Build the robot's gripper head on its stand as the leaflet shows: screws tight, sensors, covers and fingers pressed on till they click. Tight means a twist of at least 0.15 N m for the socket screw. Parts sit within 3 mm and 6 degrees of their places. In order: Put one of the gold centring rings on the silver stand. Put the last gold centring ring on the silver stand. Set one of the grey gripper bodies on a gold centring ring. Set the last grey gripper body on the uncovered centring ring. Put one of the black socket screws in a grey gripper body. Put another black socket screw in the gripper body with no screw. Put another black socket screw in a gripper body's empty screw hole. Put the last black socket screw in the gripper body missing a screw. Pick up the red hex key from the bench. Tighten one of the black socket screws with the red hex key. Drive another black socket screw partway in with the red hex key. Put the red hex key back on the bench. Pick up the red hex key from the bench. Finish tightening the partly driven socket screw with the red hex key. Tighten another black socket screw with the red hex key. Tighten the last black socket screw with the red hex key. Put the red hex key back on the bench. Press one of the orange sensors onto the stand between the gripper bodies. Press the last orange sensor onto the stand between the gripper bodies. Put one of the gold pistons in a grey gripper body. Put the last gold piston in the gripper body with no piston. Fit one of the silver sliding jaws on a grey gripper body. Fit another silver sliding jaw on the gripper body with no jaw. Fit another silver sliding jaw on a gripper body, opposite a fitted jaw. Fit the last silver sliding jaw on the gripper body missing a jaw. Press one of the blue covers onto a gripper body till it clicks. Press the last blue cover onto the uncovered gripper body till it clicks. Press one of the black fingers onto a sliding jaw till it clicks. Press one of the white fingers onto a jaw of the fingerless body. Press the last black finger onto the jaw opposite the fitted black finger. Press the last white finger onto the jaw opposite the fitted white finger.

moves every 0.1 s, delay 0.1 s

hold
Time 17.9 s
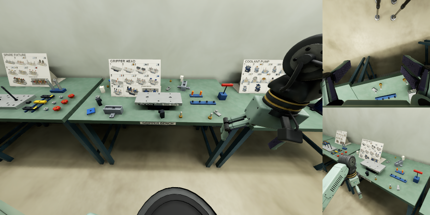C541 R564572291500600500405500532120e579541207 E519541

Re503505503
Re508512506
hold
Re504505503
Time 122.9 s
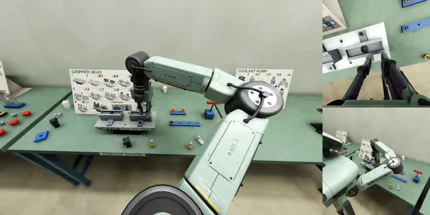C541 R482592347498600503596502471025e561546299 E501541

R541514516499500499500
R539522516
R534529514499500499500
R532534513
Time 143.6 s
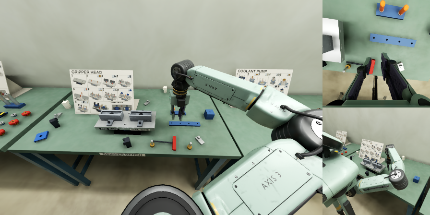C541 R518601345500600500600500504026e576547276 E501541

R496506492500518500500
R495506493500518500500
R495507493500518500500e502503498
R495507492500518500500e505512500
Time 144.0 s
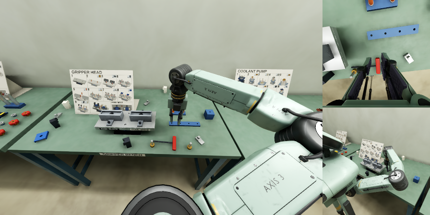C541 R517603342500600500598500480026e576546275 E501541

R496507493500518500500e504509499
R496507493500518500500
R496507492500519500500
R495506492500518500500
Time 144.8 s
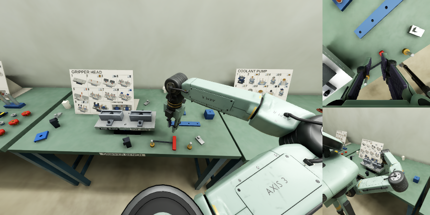C541 R513609336500600500573500431026e578547273 E501541

R496507492500519500500
R495506493500518500500
R495507492500518500500
R496507492500518500500
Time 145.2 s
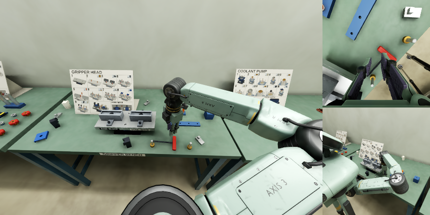C541 R511612333500600500551500414026e578549272 E501541

R496506492500518500500
R496506493499518500500e501505502
R495507493499518500500e505514503
R495507493500518500500e504510501
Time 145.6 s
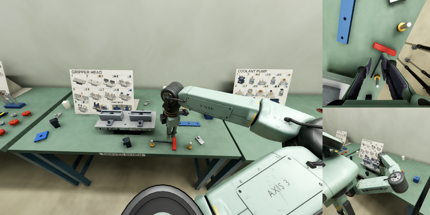C541 R509615329500600500522500403026e579549272 E501541

R495507492500518500500
R496506492500517500500
R497505495500514500500
R498504497500510500500
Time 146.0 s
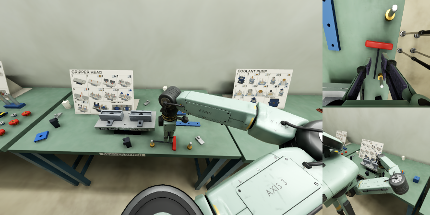C541 R507618326500600500499500400026e579549272 E501541

R499502498500505500500
hold
hold
hold
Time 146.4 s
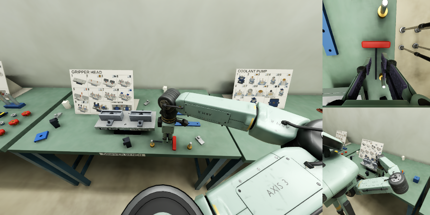C541 R506619325500600500490500401026e578548271 E501541

R499505501
R499510501
R500511501
R500509500
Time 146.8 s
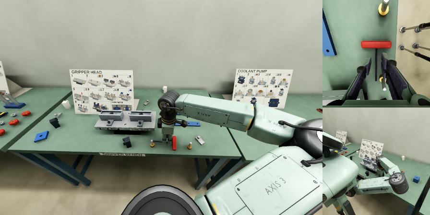C541 R506622325500600500490500401026e578549272 E501541

R500509500
R500511500
R500510500
R500507500
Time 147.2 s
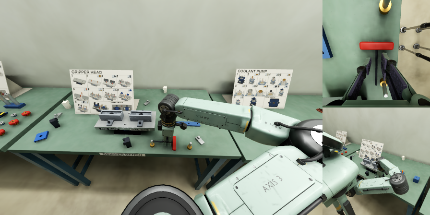C541 R506626325500600500490500401026e579550273 E501541

hold
hold
R500500500500500500474
hold
hold
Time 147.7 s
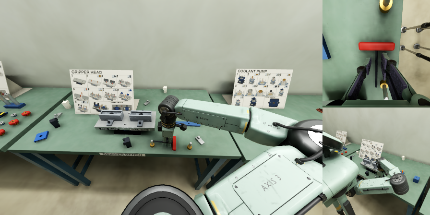C541 R506627325500600500490500401026e579551273 E501541

hold
hold
hold
hold
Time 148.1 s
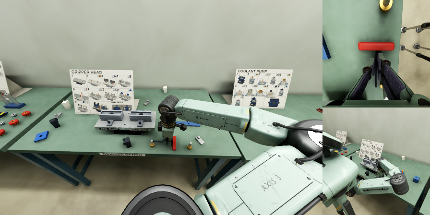C541 R506627325500600500490500401006e579551273 E501541

hold
hold
hold
R500499500
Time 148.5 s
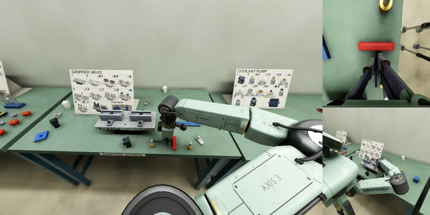C541 R506627325500600500490500401005e579551273 E501541

R500494500
R500489500
R500483500
R500479500
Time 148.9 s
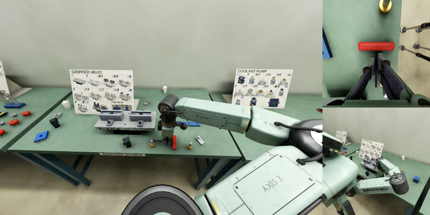C541 R506625325500600500490500401005e579550273 E501541

R500482500
R500488500
R500494500
hold
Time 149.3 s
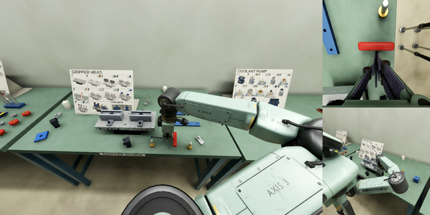C541 R506617325500600500490500401005e578546271 E501541

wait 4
R500501499
hold
hold
hold
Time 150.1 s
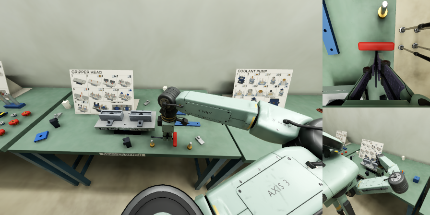C541 R506618325500600500490500401005e578547271 E501541

R505496503500497497500
R511492506500494494500e497497504
R516489509500491491500e497501508
R519487512500488489500e497504511
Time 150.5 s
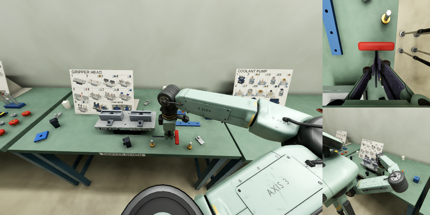C541 R510615327508600500498500400005e577546272 E501541

R520487512500487487500e495498510
R521488512501487487500
R521489512502487487500
R521490512503487487500
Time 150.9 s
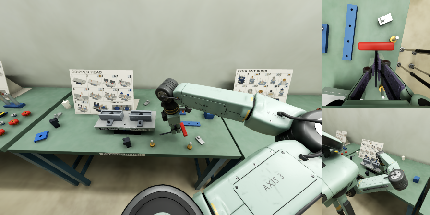C541 R518610332523597503515500401005e576545275 E501541

R520490513503487488500
R520491513503487488500
R520492512504487488500e502500496
R520492512505487488500e507511496
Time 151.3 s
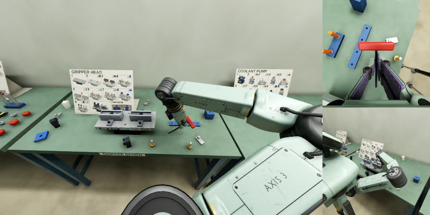C541 R527606338539591514534500406005e574540274 E501541

R520492513506488489500e507507492
R520493513506488489500e505499488
R520493512507487489500
R520494513507487490500
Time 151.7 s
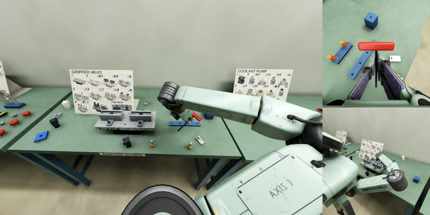C541 R537603344550581532554500416005e577542269 E501541

R520494513507487490500e510509481
R520494513508487490500e513519481
R520494513509487491500e513517476
R520493513509487491500
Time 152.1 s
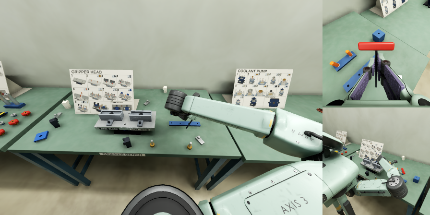C541 R546600349553569550569500428005e582547260 E501541

R519493513510487491500
R519494513510487492500
R519495512510487493500
R519495512510487493500
